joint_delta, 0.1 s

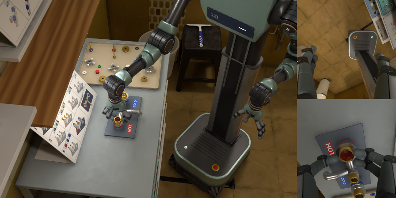R joints 38 0 52 -1 -89 70, 607 -236 923, 0 -1 -100, 35 -94 1, 28, tips 0 -24 130, 12 20 131, -12 21 130. L joints -32 6 130 7 -98 91, 243 249 922, -1 -2 -100, -7 -100 2, 126, tips 0 75 145, 12 -74 147, -12 -74 147. Torso joints 879. Base. Camera 1268 532 2244, -49 -43 -76, -65 76 -1

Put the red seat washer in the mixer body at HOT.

R500500500500500500496t500503500i500499500m500500500 B500500500
